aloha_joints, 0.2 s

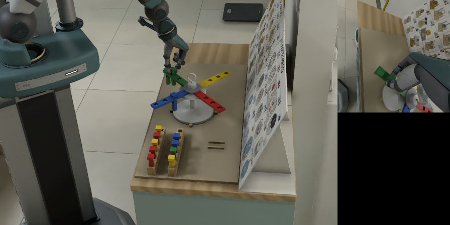R joints -86 37 118 6 -12, 81 458 127, 10 -30 -95, -10 94 -31, 3, tips 17 34 124, 16 59 125, 6 45 63. Torso joints 734. Base. Camera 1473 -173 1061, -74 32 -59, 44 90 -6
[-1.507, 0.642, 2.066, 0.101, -0.206, 0.03, 0.017, 0.034, 0.124, 0.016, 0.059, 0.125, 0.006, 0.045, 0.063, 0.734, 0.000, 0.000, 0.000]

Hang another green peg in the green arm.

[-1.508, 0.641, 2.067, 0.101, -0.205, 0.03, 0.017, 0.033, 0.124, 0.016, 0.060, 0.125, 0.006, 0.045, 0.063, 0.734, 0.000, 0.000, 0.000]
